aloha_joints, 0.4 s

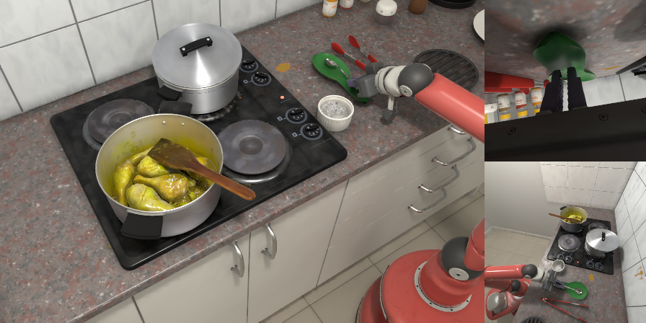R joints 17 -12 -12 96 -20 46 22, 440 -289 929, 56 -56 -62, 71 71 0, 8. Torso joints 182. Camera 516 722 1785, 14 -61 -78, -97 -23 0
[0.299, -0.204, -0.215, 1.677, -0.342, 0.799, 0.379, 0.07, 0.182]

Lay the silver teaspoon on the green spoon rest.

[0.299, -0.204, -0.212, 1.678, -0.345, 0.798, 0.384, 0.00, 0.183]
